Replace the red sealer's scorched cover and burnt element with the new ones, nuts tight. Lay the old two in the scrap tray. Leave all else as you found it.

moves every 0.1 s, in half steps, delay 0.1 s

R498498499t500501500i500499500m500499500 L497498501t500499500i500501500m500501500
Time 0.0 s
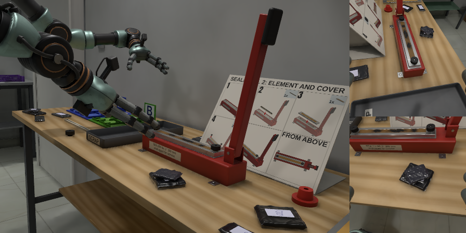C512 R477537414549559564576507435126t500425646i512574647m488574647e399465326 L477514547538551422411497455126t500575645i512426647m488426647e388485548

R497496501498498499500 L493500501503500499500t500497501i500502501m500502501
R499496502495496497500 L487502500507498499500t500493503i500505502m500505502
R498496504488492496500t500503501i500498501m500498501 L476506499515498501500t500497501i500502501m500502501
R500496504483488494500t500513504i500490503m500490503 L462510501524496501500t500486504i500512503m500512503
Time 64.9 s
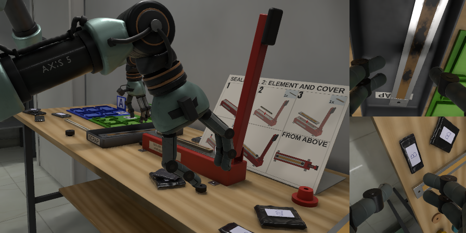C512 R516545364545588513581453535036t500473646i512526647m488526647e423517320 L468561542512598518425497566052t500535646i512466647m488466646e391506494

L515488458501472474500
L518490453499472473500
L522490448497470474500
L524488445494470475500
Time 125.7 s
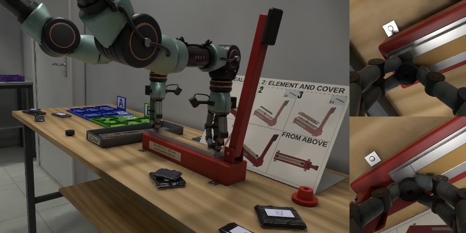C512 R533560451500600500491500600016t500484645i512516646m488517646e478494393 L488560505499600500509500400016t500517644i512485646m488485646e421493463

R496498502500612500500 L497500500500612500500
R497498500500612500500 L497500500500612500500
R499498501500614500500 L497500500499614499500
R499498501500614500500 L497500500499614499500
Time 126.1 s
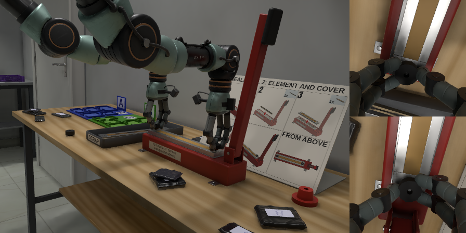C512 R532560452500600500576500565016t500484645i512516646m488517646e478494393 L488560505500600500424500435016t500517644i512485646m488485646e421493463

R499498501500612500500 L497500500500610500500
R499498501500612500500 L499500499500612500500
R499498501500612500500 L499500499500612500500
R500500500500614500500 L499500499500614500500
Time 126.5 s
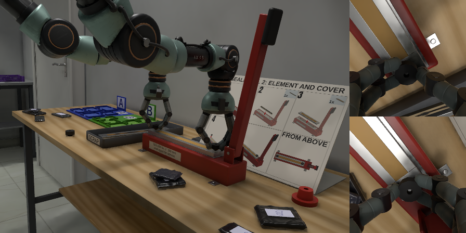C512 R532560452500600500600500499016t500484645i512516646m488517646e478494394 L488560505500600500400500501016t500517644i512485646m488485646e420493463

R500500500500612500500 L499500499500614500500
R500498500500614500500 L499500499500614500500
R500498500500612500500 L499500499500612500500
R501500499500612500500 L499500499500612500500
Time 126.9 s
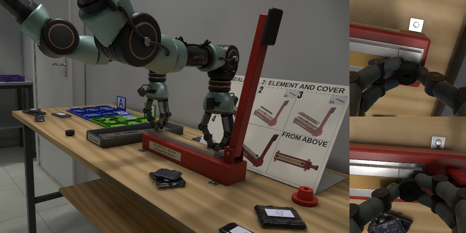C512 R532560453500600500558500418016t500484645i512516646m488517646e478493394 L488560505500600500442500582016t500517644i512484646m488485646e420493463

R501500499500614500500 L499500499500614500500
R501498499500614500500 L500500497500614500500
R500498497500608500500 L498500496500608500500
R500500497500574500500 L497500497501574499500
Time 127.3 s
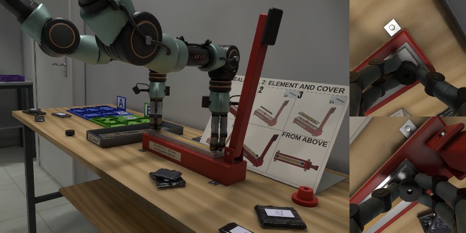C512 R533560453500600500478500402016t500484645i512516646m488517646e479493394 L488560506500600499522501597016t500517644i512485646m488485646e421492463

R499500499500538500500t500518492i500486495m500486495 L497500497501538499500t500482492i500515495m500515495
R499498499500512500500t500506498i500495499m500495499 L497500497501512501500t500494498i500505499m500505499
R499498499500496500500t500499500i500501500m500501500 L497500497501496501500t500501500i500499500m500499500
R499500499500490500500t500498500i500502500m500502500 L497500497500490500500t500502500i500498500m500498500
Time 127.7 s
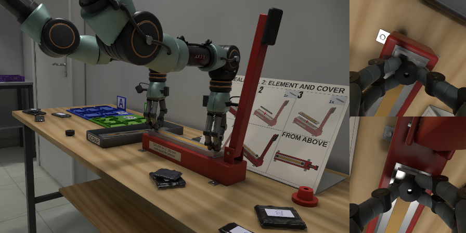C512 R533560453500600500454500411017t500483645i512517646m488517646e479493394 L488560505500600500546500589016t500518644i512484646m488484646e421493463

R499500499500482500500t500497500i500503500m500503500 L499500499500482500500t500502500i500497500m500497500
R497498497500446500500t500496500i500504500m500504500 L499500499500446500500t500503500i500495500m500496500
R498498496500410500500t500492500i500507500m500508500 L499498499500408500500t500507500i500491500m500491500
R500498497500390500500m500508500 L499496499500390500500t500507500i500491500
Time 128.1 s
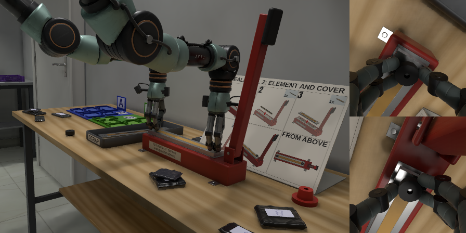C512 R533560453500600500482500402025t500479645i512521646m488521646e479493394 L488560505500600500518500598024t500522645i512480646m488481646e421493463

R497496497501388499500m500504500 L497496497500388500500t500504500i500494500
R497496497501386499500 L497496497500386500500i500498500m500498500
R497498497500388500500 L497496497500388500500
R499498499500388500500t500500501 L499496499500388500500
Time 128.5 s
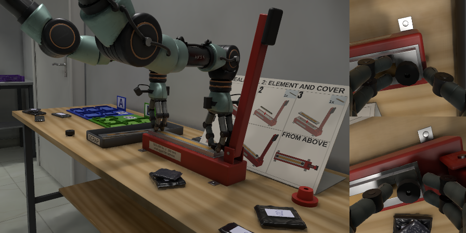C512 R533560452500600500552500415036t500473645i512526646m488526646e478493394 L488560505500600500448500585036t500527645i512473646m488474646e421493463

R500498497500390500500i500501501 L499498499500390500500
R497498497500386500500 L499498499500386500500
R497496497500386500500 L499496499500386500500
R497496497500388500500m500501501 L499496499500388500500
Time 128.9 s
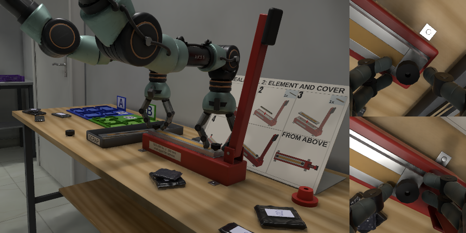C512 R533560452500600500600500492036t500473646i512526647m488525646e479493394 L488560505500600500400500508036t500527645i512474646m488474646e421493463

R497496497500388500500 L497496497500388500500
R497498497500386500500 L497498497500386500500
R499498499500388500500 L497498497500388500500
R499498499500388500500 L497498500500390500500
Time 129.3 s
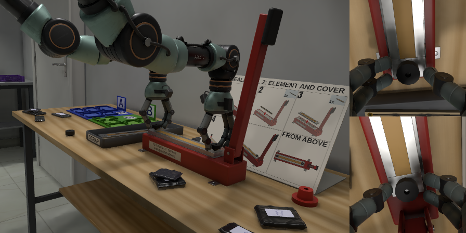C512 R533560452500600500579500561036t500473646i512526647m488526647e478493394 L488560505500600500421500439036t500527645i512474646m488474646e421493463

R499496499500386500500 L497496500500388500500
R497496497500386500500 L499496499500386500500
R497496497500388500500 L497496497500386500500
R497498497500388500500 L497498497500388500500
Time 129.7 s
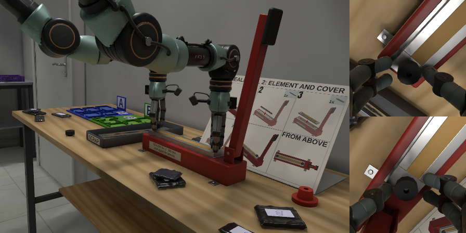C512 R533559452500600500498500600036t500473646i512526647m488526647e479493394 L488559505500600500502500400036t500527645i512474646m488474646e421493463

R497498497500388500500 L497498497500388500500
R498498496500388500500 L499498499500388500500
R500498497500388500500t500505500i500495500m500495500 L499498499500388500500t500497500i500503500m500504500
R500496497500388500500t500506500i500494500 L499496499500388500500t500496500i500504500
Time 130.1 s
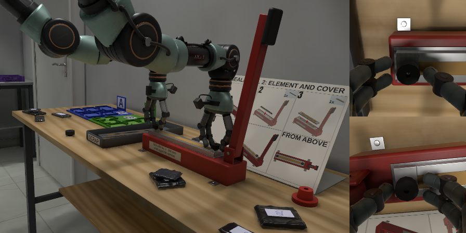C512 R533559452500600500424500565035t500474646i512526647m488526647e479493394 L488560505500600500576500435036t500527645i512474646m488474646e421493463

R499496499500390500500m500494500 L499496499500390500500i500504500m500504500
R497498497500388500500t500506500i500494500m500494500 L497496497500388500500t500496500i500504500m500504500
R497498497500394500500t500503500i500494500m500494500 L496498499500394500500t500496500i500504500m500504500
R497498497500432500500t500501500i500494500m500494500 L497498497500432500500i500504500m500504500
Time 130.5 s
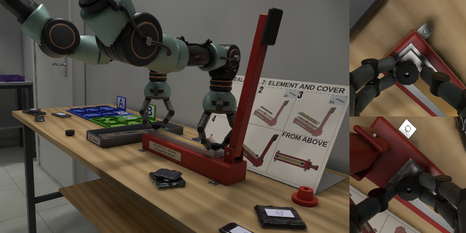C512 R533559452500600500400500500024t500479646i512520647m488520647e479493394 L488559505500600500600500500028t500523645i512478646m488478646e421493463

R496496499500476500500i500494500m500499500 L499498499500476500500t500496500i500504500m500504500
Rt500507497i500496498m500496498 Lt500501500i500504500m500504500
R499498499t500518493i500489495m500489495 Li500504500m500504500
Rt500522490i500486493m500486494 Li500504500m500499500
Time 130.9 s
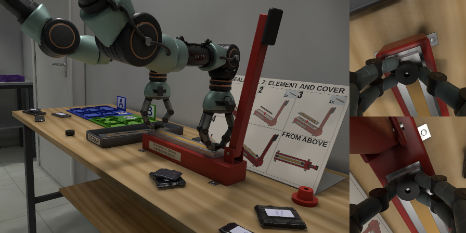C512 R533559452500600499405500469020t500480646i512516647m488517647e479493394 L488559505500600500595500531021t500520645i512482646m488482647e421493463

Rt500521491 Lt500495499i500503499m500504499
Ri500487495 Lt500485495i500510496m500511496
Rt500519492 Lt500476490i500517493m500519493
R496494499 Lt500476489i500519492m500520492
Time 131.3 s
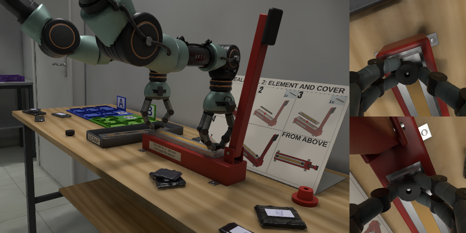C512 R533560452500600499405500469016t500482645i512516646m488516646e479493394 L488559505500600500595500531018t500519645i512484646m488483646e421493463

R494494497 L496496499t500476489m500520491
Lm500520491
Rt500522490i500485494m500485494 L496496499500500500500
Rt500524489i500483493m500483493
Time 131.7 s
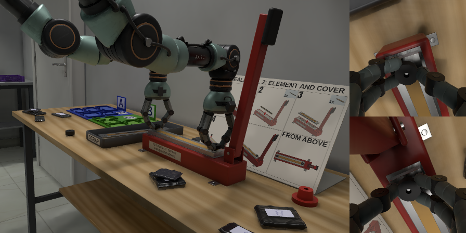C512 R533559452500600500405500469016t500482645i512516646m488516646e478494394 L488559505500600500595500531016t500517644i512485646m488484646e421493463

Rt500526487i500481492m500481492
R494494497501526499500 L496496499500526500500
R494494497501570499500 L496496499500570500500
R494494497500602500500 L496496499500600500500
R496494499500612500500 L496496499501610499500
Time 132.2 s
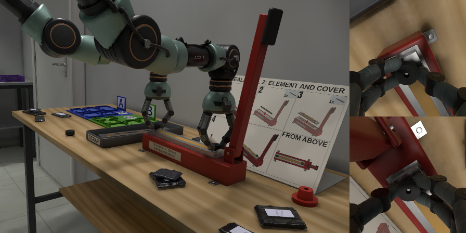C512 R533560452500600500400500502016t500482645i512515646m488515646e478494393 L489560505500600500600500498016t500517644i512485646m488484646e421493463

R496494499500614500500 L496496499501614499500
R496494499500612500500 L496496499500612500500
R496494499500612500500 L494496500500612500500
R496494499500614500500 L494496500500614500500
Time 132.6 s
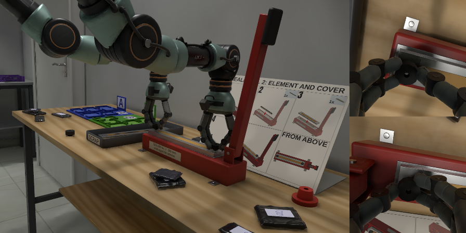C512 R533560452500600500427500568016t500482645i512515646m488515646e478494394 L489560505499600500573500432016t500518644i512485646m488484646e421493463

R496494499500614500500t500524489i500483493m500483493 L496496502500614500500
R497494500500612500500t500526487i500482492m500481492 L496496502500612500500
R497494500500614500500 L496496502500614497500
R497494500501614499500 L496496502500614497500
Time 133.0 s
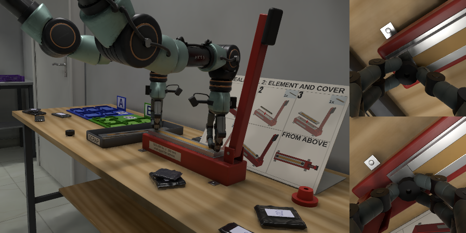C512 R533560452499600500512500599016t500482645i512515646m488515646e478494394 L488560505499600500488500401016t500518644i512485646m488484646e421493463

R497494500501614499500 L497496503500612500500
R497494500500614500500 L497496503500614500500
R497494500500612500500 L499496501501614499500
R497494500500614500500 L499496501501614499500
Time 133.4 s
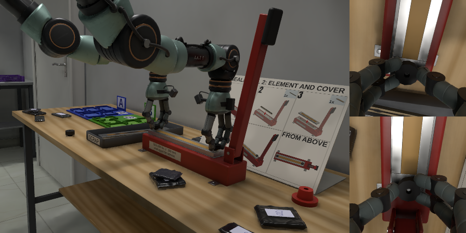C512 R532560452500600500575500566016t500482645i512515646m488515646e478494393 L488560505500600500425499434016t500518645i512485646m488485646e421493463

R499494499500614500500 L499494501501612499500
R499494499500614500500 L499494501500612500500
R499494499500612500500 L499494501500614500500
R499496499500614500500t500524489i500483493m500483493 L500494500501616499500
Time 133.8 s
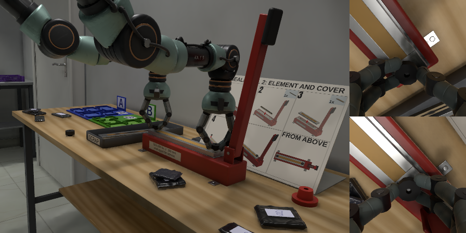C512 R532560452500600500599500488016t500483645i512515646m488515646e478494394 L488560505500600500401500511016t500518644i512485646m488484646e420493463

R499494499500612500500t500526487i500481492m500481492 L500494500501612499500
R497494497500612500500t500524489i500483493m500483493 L500494500500612500500
R497496497500612500500t500526487i500481492m500481492 L500494500500610500500
R497496497500614500500t500521491i500485494m500485494 L499494499500614497500
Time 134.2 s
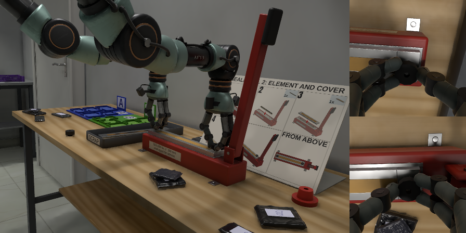C512 R533560452500600500549500413016t500482645i512515646m488515646e478494394 L488560505499600500451500587016t500518644i512485646m488484646e421493463

R497494497500614500500 L499494499500614497500
R497494497500614500500t500524489i500483493m500483493 L499494499500614500500
R497496497500594500500t500519492i500487495m500487495 L499494499500594500500
R496496496500556500500t500522490i500485494m500485494 L497494497501556499500
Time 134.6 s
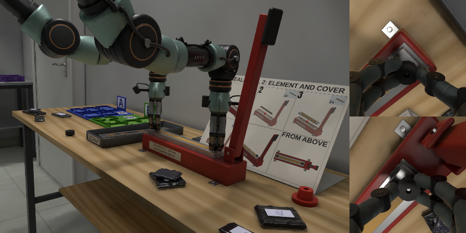C512 R533560452500600500469500405016t500482645i512515646m488515646e478494394 L488560506500600499531501595016t500517644i512485646m488484646e421493463

R496496496500524500500t500511496i500492497m500492497 L497494497501524499500t500487495i500509497m500510497
R496496496500502500500t500501500i500499500m500499500 L497494497500502500500t500499500i500501500m500501500
R496496496500492500500t500499500i500501500m500501500 L497494497500492500500t500501500i500499500m500499500
R497496497500488500500t500498500i500503500m500503500 L497496497500488500500t500503500i500498500m500498500
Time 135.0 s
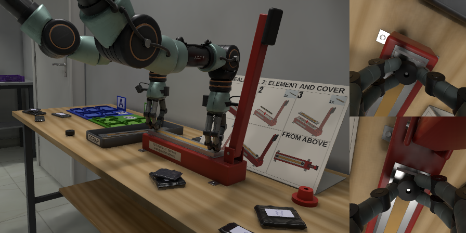C512 R533560452500600500454500411018t500481646i512516646m488516646e478494394 L488560506500600500546500589017t500518645i512484646m488483647e421493463

R497496497500466500500t500497500i500504500m500504500 L497496497500466500500t500503499i500497499m500497499
R497496497500426500500t500493499i500509500m500509500 L497496497500426500500t500507500i500492500m500493500
R497498497500398500500t500492499m500509500 L497498497500398500500t500507500i500490500m500493500
R499498499500388500500t500495499m500506500 L499500499500388500500t500504500
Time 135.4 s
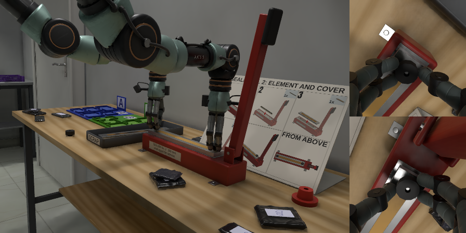C512 R533559452500600500481500402026t500477646i512520647m488520646e478494394 L488559505500600500518500598025t500522645i512480646m488480646e421493463

R499498499500386500500t500499500 L499500499500386500500t500502500i500497500
R499498499500388500500 L497498497500390500500t500500501
R497498497500388500500 L497496497500388500500
R497496497501388499500 L497496497500388500500
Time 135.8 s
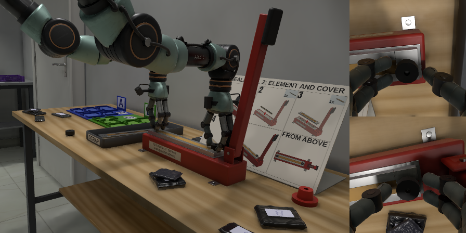C512 R533559452500600500568500427036t500473645i512526647m488526646e478494394 L488559505500600500432500574036t500527645i512473646m488474647e421493463

R497498497500386500500 L499498499500386500500
R499498499500386500500 L497498497500386500500
R499496499500388500500 L499496499500388500500
R499496499500388500500 L499498499500388500500
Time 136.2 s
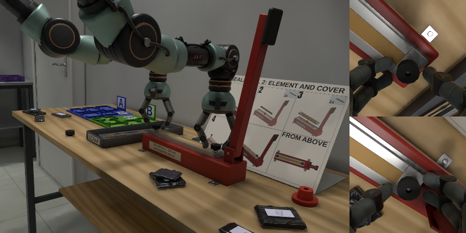C512 R532559452500600500600500491036t500473645i512526647m488526646e478494394 L488559505500600500400500509036t500527646i512474646m488474647e421493463

R497498497500386500500 L499498499500386500500
R499498499500388500500 L496498499500388500500
R497498497500388500500 L496496499501388499500
R499496499500386500500 L497496497501386499500
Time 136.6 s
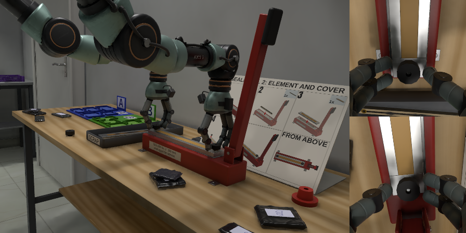C512 R532560452500600500574500568036t500473645i512526647m488526646e478494394 L488559505499600500426500432036t500527646i512474646m488474647e421493463

R497498497500388500500 L497498497500386500500
R499496499500386500500 L499498499500386500500
R499498499500388500500 L499498499500388500500
R499498499500388500500 L499496499500390500500
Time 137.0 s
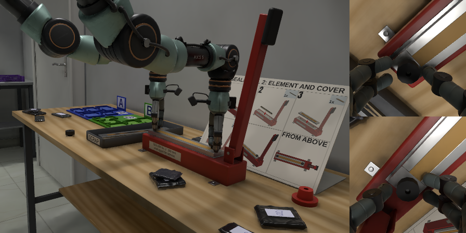C512 R533559452500600500487500599036t500473645i512526647m488526646e478494394 L488559505500600500513500401036t500527646i512474646m488474647e421493463

R497498497500388500500 L497496497500390500500
R497496497500388500500 L497498497500386500500
R498496496500388500500t500505500i500495500m500495500 L497498497500388500500t500494500i500505500m500505500
R500498497500386500500 L499496499500386500500
